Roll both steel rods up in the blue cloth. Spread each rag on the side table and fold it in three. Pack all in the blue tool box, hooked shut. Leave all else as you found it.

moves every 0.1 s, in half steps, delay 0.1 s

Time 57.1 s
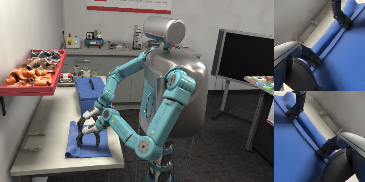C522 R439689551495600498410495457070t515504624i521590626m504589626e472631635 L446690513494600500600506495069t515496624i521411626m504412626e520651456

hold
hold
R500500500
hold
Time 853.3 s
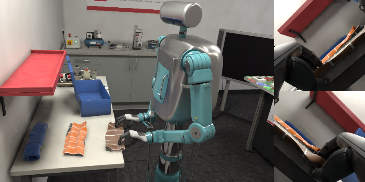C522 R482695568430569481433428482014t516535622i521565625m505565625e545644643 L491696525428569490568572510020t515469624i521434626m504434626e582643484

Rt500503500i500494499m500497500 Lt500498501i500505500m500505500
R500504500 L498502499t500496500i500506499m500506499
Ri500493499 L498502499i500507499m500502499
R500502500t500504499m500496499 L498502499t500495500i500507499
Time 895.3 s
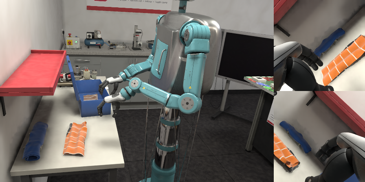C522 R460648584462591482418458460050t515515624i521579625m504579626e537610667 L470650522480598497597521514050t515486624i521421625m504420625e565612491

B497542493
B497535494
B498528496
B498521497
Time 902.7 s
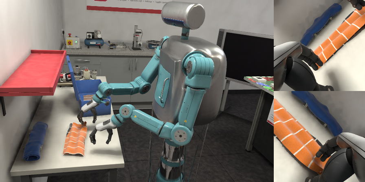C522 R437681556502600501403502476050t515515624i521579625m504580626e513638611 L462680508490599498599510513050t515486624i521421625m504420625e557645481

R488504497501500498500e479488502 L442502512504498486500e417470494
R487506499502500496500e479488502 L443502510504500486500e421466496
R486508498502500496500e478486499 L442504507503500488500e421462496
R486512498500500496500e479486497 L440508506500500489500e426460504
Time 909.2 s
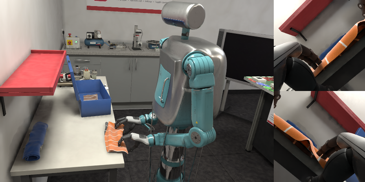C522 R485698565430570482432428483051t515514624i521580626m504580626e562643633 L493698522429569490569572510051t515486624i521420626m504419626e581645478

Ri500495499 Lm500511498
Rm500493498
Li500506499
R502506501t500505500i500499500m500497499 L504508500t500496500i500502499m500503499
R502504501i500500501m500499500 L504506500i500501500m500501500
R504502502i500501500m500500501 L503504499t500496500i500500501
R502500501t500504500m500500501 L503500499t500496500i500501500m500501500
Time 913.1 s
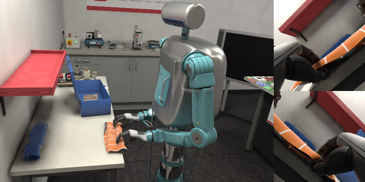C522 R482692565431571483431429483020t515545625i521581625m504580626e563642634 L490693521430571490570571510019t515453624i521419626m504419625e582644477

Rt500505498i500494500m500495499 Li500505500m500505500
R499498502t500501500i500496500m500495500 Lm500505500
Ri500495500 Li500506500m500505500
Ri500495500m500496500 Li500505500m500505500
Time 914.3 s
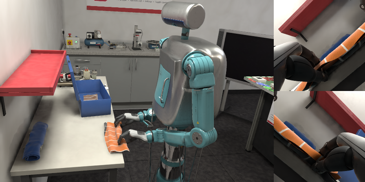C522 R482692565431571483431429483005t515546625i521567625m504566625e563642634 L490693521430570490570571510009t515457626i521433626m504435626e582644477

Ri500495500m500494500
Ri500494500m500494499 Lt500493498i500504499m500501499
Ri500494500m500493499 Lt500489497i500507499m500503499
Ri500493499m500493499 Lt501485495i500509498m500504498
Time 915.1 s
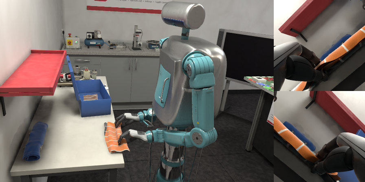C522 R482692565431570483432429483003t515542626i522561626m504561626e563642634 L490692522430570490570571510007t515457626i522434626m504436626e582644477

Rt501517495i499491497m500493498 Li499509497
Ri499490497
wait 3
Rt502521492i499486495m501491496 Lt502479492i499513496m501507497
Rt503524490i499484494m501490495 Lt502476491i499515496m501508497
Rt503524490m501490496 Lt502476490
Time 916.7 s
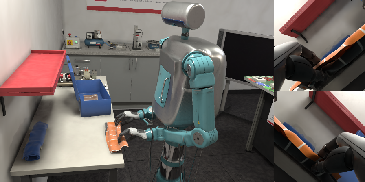C522 R481688565431571483431429483002t515544625i521561626m504560626e564641635 L490689521430571490570571510005t515455625i522435626m505436626e583644476

R496488498 L496488498
L498492499
hold
hold
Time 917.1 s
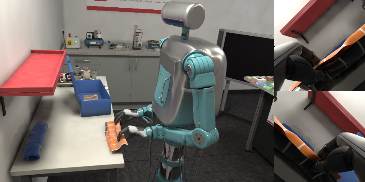C522 R481686565431571483431429483002t515544625i521561626m504560626e564641636 L489686521430571490570571510005t515455625i522435626m505436626e583643475

hold
R494492499 L494494499
R487486499 L487486499
R482480496 L482478496
R476476496501500498500 L476474494501500498500
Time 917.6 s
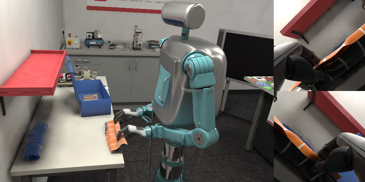C522 R480685564431571483431429483002t515544625i521561626m504560626e564641636 L488685521430571490570571510005t515455625i522435626m505436626e583643475

R470470493 L470470493
R467468494501500498500e500504485 L466468494499500497500
R466468494501500498500e496506483 L466468494
R464470493502500496500 L464470493501500498500
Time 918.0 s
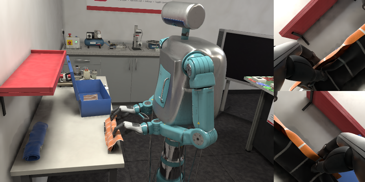C522 R474679563432572483431430483002t515544625i521561626m504560626e564642634 L482679520431572490571570510005t515455625i522435626m505436626e581644475

R462472492502500496500 L462472492502500496500
R461472494502500496500 L460472491501500494500
R460474491502500495500 L460472491501500494500
R459474493501500494500 L461474494
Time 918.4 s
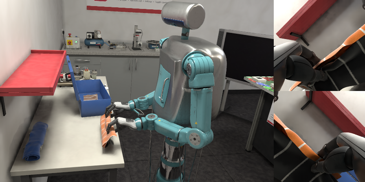C522 R466673562434574484429432482002t515544625i521561626m504560626e560643631 L474673518433574490573568510005t515455625i522435626m505436626e577644475

R466480494 L464478493502500496500
R471484496502500496500 L470484493
R479488497 L480488496499500497500
R486492498 L488494497499500497500
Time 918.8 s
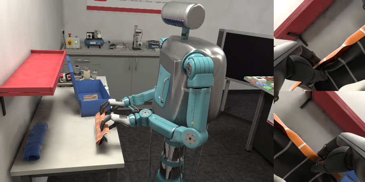C522 R459669560437576484426435481002t515544625i521561626m504560626e554645629 L467668517435576491575565511005t515455625i522435625m505436626e572645475

R494496499 L495496498
R498498499
hold
hold
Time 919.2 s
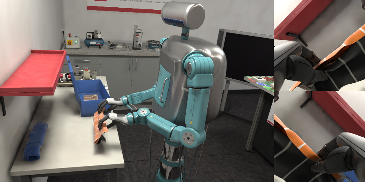C522 R457667560437576485426435481002t515544625i521561626m504560626e552645629 L465667517436577491576564510005t515455625i522435625m505436626e570645475

hold
hold
R500496500 L500496500
R500482500e497484501 L500484500e497482497
R499466502e497466501 L500466500e497464497
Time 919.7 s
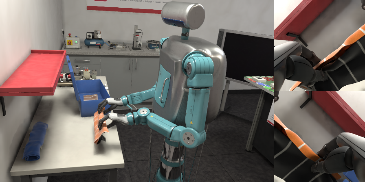C522 R457667560437576485426435481002t515544625i521561626m504560626e552645629 L465667517436577491576564510005t515455625i522435625m505436626e570645475

R499454502e497456501 L500454500e499454497
R500448500e497456501 L500446500e500456500
R500450500e498458499 L500450500e502456501
R500454500e500458500 L500454500e502456501
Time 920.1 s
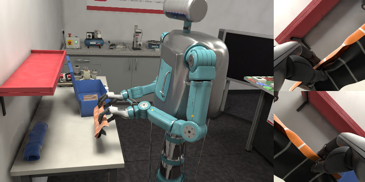C522 R457658560437576485426435481002t515544625i521561626m504560626e551637629 L465658517436576491576564510005t515455625i522435625m505436626e570636475

R500458500e500458500 L500458500e502456501
R500458500e500458500 L500456500e500456500
R500460500e500458500 L500458500e501456498
R500458500e500458500 L500458500e501456498
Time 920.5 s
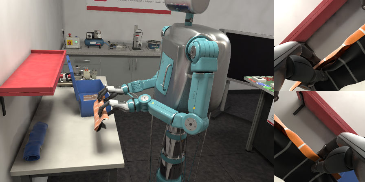C522 R457647560437576485426435481002t515544625i521561626m504560626e551628629 L465647517436576491576564510005t515455625i522435625m505436626e570627475

R500458500e500458500 L500460500e502456501
R500460500e501458498 L500460500e502456501
R500468500e503458497 L500468500e502458501
R500482500e503470497 L500482500e502468501
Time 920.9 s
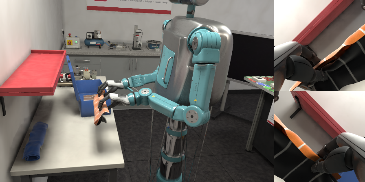C522 R457640560437576485426435481002t515544625i521561626m504560626e551618629 L465640517436576491576564510005t515455625i522435625m505436626e570618475

Re500486500
hold
hold
hold
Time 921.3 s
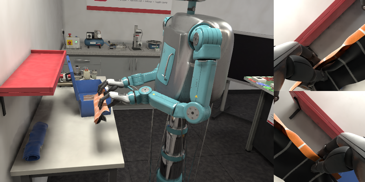C522 R457638560437576485426435481002t515544625i521561626m504560626e551614629 L465638517436576491576564510005t515455625i522435625m505436626e570614475

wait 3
B500499500
hold
R501500503 B500498500
B500497500
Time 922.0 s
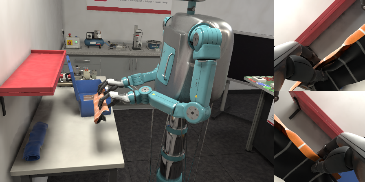C522 R457638560437576485426435481002t515544625i521561626m504560626e551615629 L465638517436576491576564510005t515455625i522435625m505436626e570614475

B500496501
B501496501
B501495501
B501494501
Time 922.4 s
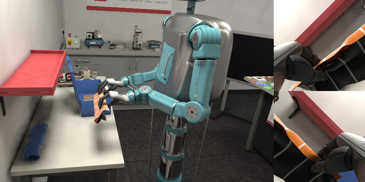C522 R456638562437576485426435481002t515544625i521561626m504560626e551614631 L465638518436576491576564511005t515455625i522435625m505436626e570614477

B500493501
B500493501
B501492501
B501492501
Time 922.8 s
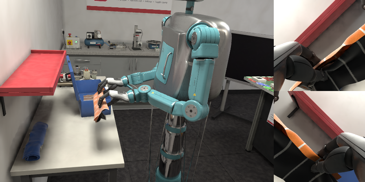C522 R456638565437576484426435481002t515544625i521561626m504560626e550614633 L464638521436576490576564511005t515455625i522435625m505436626e569614480

R498500499 B501491501
B501490501
B501490501
B501490501
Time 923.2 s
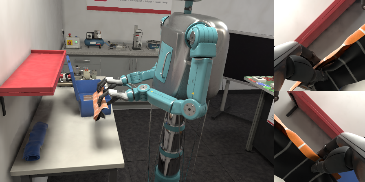C522 R454638568437576484426435480002t515544625i521561626m504560626e549614637 L463638525436576490576564511005t515455625i522435625m505436626e568614484

B501490502
B501489502
B501489501
B501489501
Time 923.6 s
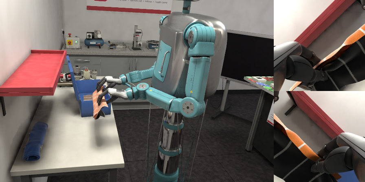C522 R453638572437576484426435480002t515544625i521561626m504560626e547614641 L462638529436576490576564511005t515455625i522435625m505436626e567614488

B501490502
B501490502
B501490501
B501490501
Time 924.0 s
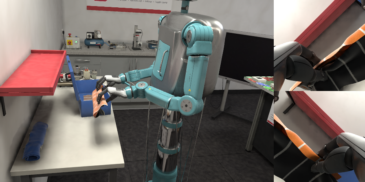C522 R452638576438576484426435480002t515544625i521561626m504560626e545614646 L461638532436576490576564512005t515455625i522435625m505436626e566614492

L500500500 B501490501
B501491501
B500492501
B500492501
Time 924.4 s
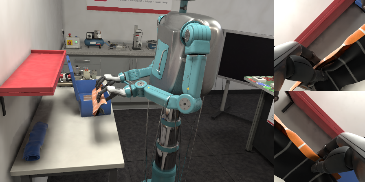C522 R450638579438576483426435480002t515544625i521561626m504560626e544614650 L460638536436576489576564512005t515455625i522435625m505436626e565614496

B501492501
B501493501
B501494501
B500495501
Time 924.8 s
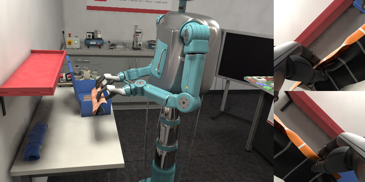C522 R449638582438576483426435479002t515544625i521561626m504560626e543614653 L459638539437576489576564512005t515455625i522435625m505436626e565614500

B500496501
B500497501
B500498500
B500498500
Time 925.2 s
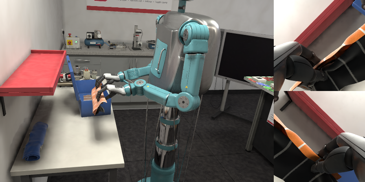C522 R449637584438576483427435479002t515544625i521561626m504560626e542614655 L459638540436576489575564512005t515455625i522435625m505436626e565614502

hold
hold
B500499500
B501498500
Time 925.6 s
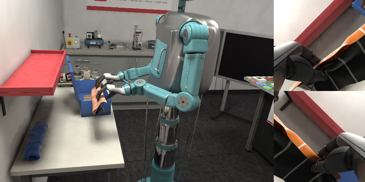C522 R449637584438576483427435479002t515544625i521561626m504560626e542614655 L459638541437576489575564512005t515455625i522435625m505436626e565614502

B501497500
B500496501
B500496501
B501495501
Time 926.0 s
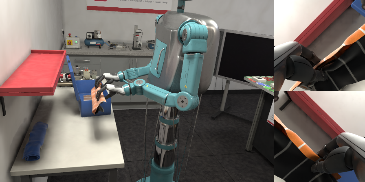C522 R448638585438576483427435479002t515544625i521561626m504560626e541614656 L458638542437577489575564513005t515455625i522435625m505436626e564614503

B501494500
B500493501
B500493501
B501492501
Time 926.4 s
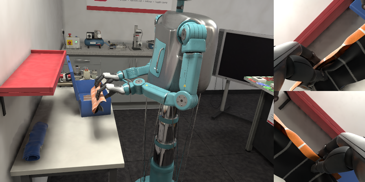C522 R448638587438576483427435479002t515544625i521561626m504560626e541614659 L457638544437577489575564513005t515455625i522435625m505436626e564614506

B501491501
B501491501
B501491501
B501490502
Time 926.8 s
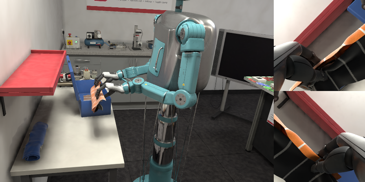C522 R447638591438576483427435479002t515544625i521561626m504560626e539614662 L456638548437577489575564513005t515455625i522435625m505436626e563614509

B501489502
B501489501
B501490501
B501490502
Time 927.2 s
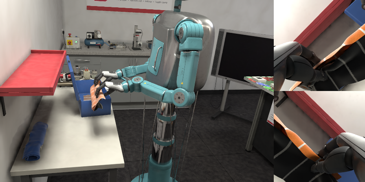C522 R445638595438576482427435478002t515544625i521561626m504560626e538614667 L455638552437576488575564513005t515455625i522435625m505436626e562614514

B501489502
B501489501
B501490501
B501490501
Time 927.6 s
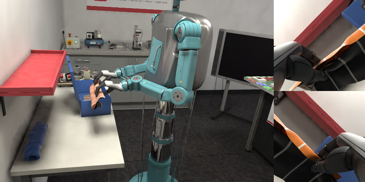C522 R444638599438576482427435478002t515544625i521561626m504560626e536614671 L454638556437576488575564514005t515455625i522435625m505436626e561614518

B501490501
B501490502
B501491502
B500491501
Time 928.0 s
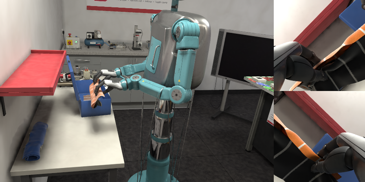C522 R443637602438576482427435478002t515544625i521561626m504560626e534614675 L453638559437576488575564514005t515455625i522435625m505436626e560614522

B500492501
B501493501
B501493501
B501494501
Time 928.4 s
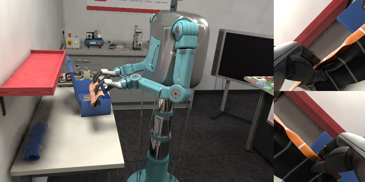C522 R442637605438576482427435477002t515544625i521561626m504560626e533614678 L452638562437576487575564514005t515455625i522435625m505436626e559614526

B500495501
B500496500
B500496500
B501497500
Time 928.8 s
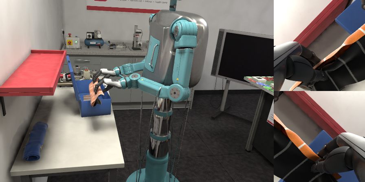C522 R441637607438576481427435477002t515544625i521561626m504560626e532614681 L452638564437576487575564514005t515455625i522435625m505436626e558614528

B501498501
hold
hold
B500499500
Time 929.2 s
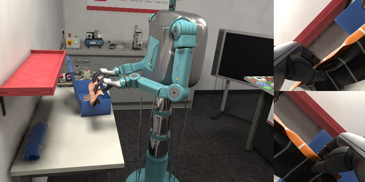C522 R440638608438576481427435477002t515544625i521561626m504560626e531614681 L451638565437577487575564514005t515455625i522435625m505436626e558614529

B500498500
B500497500
B500496500
B500496500
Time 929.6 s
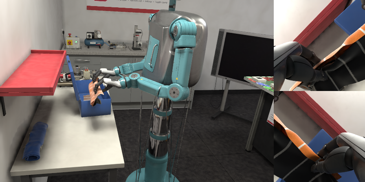C522 R440638608438576481427435477002t515544625i521561626m504560626e531614682 L451638566437576487575564514005t515455625i522435625m505436626e558614530

B500495501
B501494501
B501493501
B501493501
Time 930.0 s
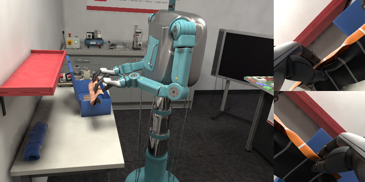C522 R440637610438576481427435477002t515544625i521561626m504560626e531614684 L451638567437576487575564515005t515455625i522435625m505436626e557614532

B500493501
B500492501
B501491501
B501490501
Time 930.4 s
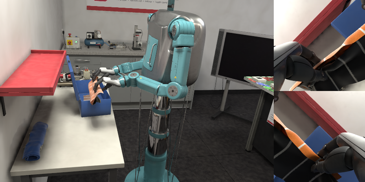C522 R439637613438576481427435477002t515544625i521561626m504560626e529614687 L450638570437576487575564515005t515455625i522435625m505436626e557614535

B501490501
B501490502
B501490502
B501489501
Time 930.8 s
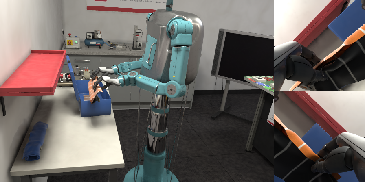C522 R437637617438576481427435476002t515544625i521561626m504560626e528614691 L448638574437576487575564515005t515455625i522435625m505436626e556614539

B501489501
B501489502
B501490502
B501490501
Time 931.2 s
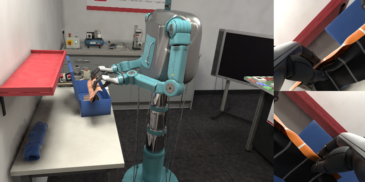C522 R436638621438576480427435476002t515544625i521561626m504560626e526614696 L447638578437576486575564516005t515455625i522435625m505436626e555614544

B501490501
B501490501
B501490502
B501490502
